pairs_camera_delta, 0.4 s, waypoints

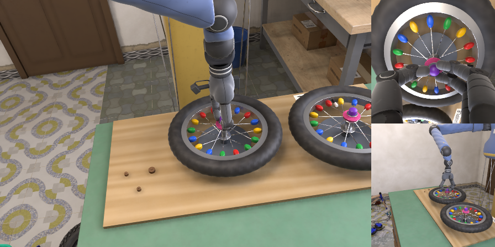R 115 -7 993, 12 74 67, -11 -66 74, 11, tips 0 -18 158, 15 15 160, -15 15 160. Camera 789, -11 -73 -67

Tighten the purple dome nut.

position x=-2 y=-1 z=+1 rotation rx=+5.2 ry=+32.4 rz=+29.3 grip=-11 thumb thumb_x=+0 thumb_y=+5 thumb_z=-2 index index_x=+0 index_y=-4 index_z=-2 middle middle_x=+0 middle_y=-2 middle_z=-1
